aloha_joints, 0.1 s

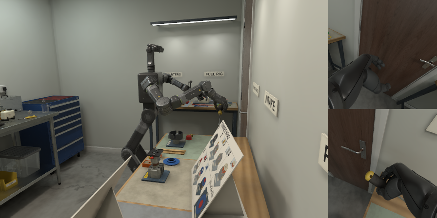R joints 46 55 -28 97 65 -72 38, 539 -314 1085, 4 38 -92, 99 -12 0, 26, tips 15 27 124, 20 68 126, 4 67 125, -12 64 122, -27 64 109. L joints 87 86 -110 130 11 -29 142, 442 260 1063, 41 -71 -57, -87 -50 0, 55, tips 15 -12 125, 24 -82 126, 7 -82 125, -10 -41 66, -21 -39 59. Torso joints 384. Base. Camera 352 -1919 1420, -13 97 -20, 99 13 -3
[1.525, 1.494, -1.915, 2.262, 0.198, -0.498, 2.476, 0.57, 0.015, -0.012, 0.125, 0.024, -0.082, 0.126, 0.007, -0.082, 0.125, -0.010, -0.041, 0.066, -0.021, -0.039, 0.059, 0.800, 0.965, -0.489, 1.700, 1.134, -1.254, 0.671, 0.27, 0.015, 0.027, 0.124, 0.020, 0.068, 0.126, 0.004, 0.067, 0.125, -0.012, 0.064, 0.122, -0.027, 0.064, 0.109, 0.384, 0.000, 0.000, 0.000]

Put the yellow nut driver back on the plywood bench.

[1.525, 1.494, -1.915, 2.262, 0.197, -0.497, 2.476, 0.57, 0.015, -0.012, 0.125, 0.024, -0.081, 0.126, 0.007, -0.081, 0.125, -0.010, -0.041, 0.066, -0.021, -0.039, 0.059, 0.827, 0.916, -0.554, 1.540, 1.050, -1.211, 0.524, 0.11, 0.016, 0.063, 0.108, 0.021, 0.046, 0.117, 0.005, 0.057, 0.121, -0.012, 0.059, 0.120, -0.027, 0.064, 0.109, 0.384, 0.000, 0.000, 0.000]
